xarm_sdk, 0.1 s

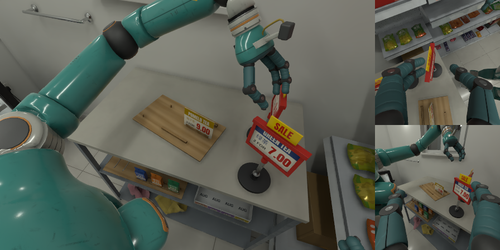R 321 -195 1169, 33 94 -7, 94 -33 8, 126, tips 0 -75 146, 12 74 147, -12 74 147. L 516 40 1216, 14 -63 -76, -99 -13 -7, 49, tips 0 33 145, 12 -32 146, -12 -32 147. Base. Camera 177 -114 1487, 38 53 -76, 82 -57 1
right.set_servo_cartesian([321.0, -195.1, 1168.9, 130.6, -83.6, 119.9])
right.set_gripper_position(850)
right.move_thumb(0.0, -74.9, 145.6)
right.move_index(11.5, 73.6, 146.7)
right.move_middle(-11.5, 73.6, 146.7)
left.set_servo_cartesian([516.4, 40.2, 1215.7, -174.5, -40.0, -86.1])
left.set_gripper_position(327)
left.move_thumb(0.0, 33.2, 145.4)
left.move_index(11.5, -32.3, 146.5)
left.move_middle(-11.5, -32.4, 146.5)
base.move(0.0, 0.0, 0.0)

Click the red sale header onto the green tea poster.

right.set_servo_cartesian([321.2, -195.3, 1168.9, 130.8, -83.6, 119.8])
left.set_servo_cartesian([500.7, 55.7, 1227.7, -174.9, -39.9, -86.0])
left.set_gripper_position(336)
left.move_thumb(0.0, 34.5, 145.5)
left.move_index(11.5, -32.8, 146.4)
left.move_middle(-11.5, -32.9, 146.4)
base.move(-0.2, 0.0, 0.0)
